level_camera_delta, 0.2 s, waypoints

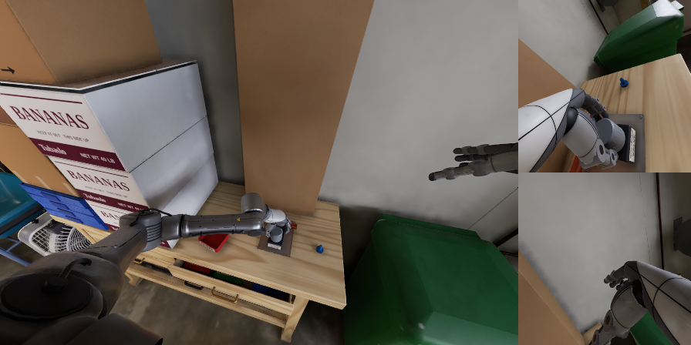R 409 226 317, -39 60 70, 86 -4 51, 104, tips 9 -10 133, 25 112 135, 7 113 135, -11 113 131. L 77 702 461, -2 100 0, -93 -2 -37, 60, tips 12 -13 134, 26 -89 136, 6 -89 136, -11 -44 71. Camera 789, 0 62 78, 100 0 0

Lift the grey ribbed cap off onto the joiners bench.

R500500500 L499499503498549499499t500500500i500500500m500500500r500500500
